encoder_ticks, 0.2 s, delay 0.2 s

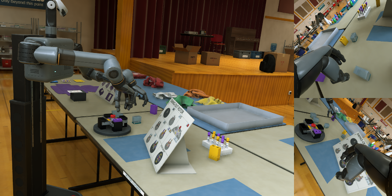R joints 70 74 -68 94 118 -57 -43, 610 -226 1061, 0 0 -100, 35 94 0, 45, tips 17 16 123, 26 78 124, 6 78 124, -13 40 66. L joints -7 53 -11 120 23 -67 48, 509 370 932, 1 -1 -100, -97 -26 -1, 39, tips 16 -19 123, 26 -74 125, 6 -75 125, -13 -40 67. Torso joints 730. Base. Camera 1076 -1466 1425, -26 94 -23, 95 29 8
2842,2889,1276,3114,3393,1399,1554,45,17,16,123,26,78,124,6,78,124,-13,40,66,1964,2648,1928,3418,2309,1284,2588,39,16,-19,123,26,-74,125,6,-75,125,-13,-40,67,730,0,0,2048

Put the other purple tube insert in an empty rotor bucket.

2842,2889,1276,3114,3392,1399,1554,45,17,16,123,27,78,124,6,78,125,-13,41,67,2028,2619,1980,3241,2245,1206,2746,39,16,-19,123,26,-74,125,6,-75,125,-13,-40,67,731,0,0,2048
